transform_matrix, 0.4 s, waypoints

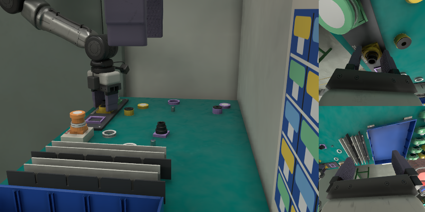R 385 -229 280, 0 0 -100, 0 -100 0, 94. L 156 301 29, 0 0 -100, 83 -56 0, 50. Base. Camera 467 -595 302, -15 95 -29, 99 16 -1
right matrix: 1.000 0.000 0.000 0.385 0.000 -1.000 0.000 -0.229 0.000 0.000 -1.000 0.280; gripper: 0.094
left matrix: 0.560 0.829 -0.001 0.156 0.829 -0.560 0.003 0.301 0.002 -0.003 -1.000 0.029; gripper: 0.050
base: 0.000 0.000 0.000

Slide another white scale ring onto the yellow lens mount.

left matrix: 0.559 0.829 -0.001 0.165 0.829 -0.559 0.003 0.285 0.002 -0.002 -1.000 0.062
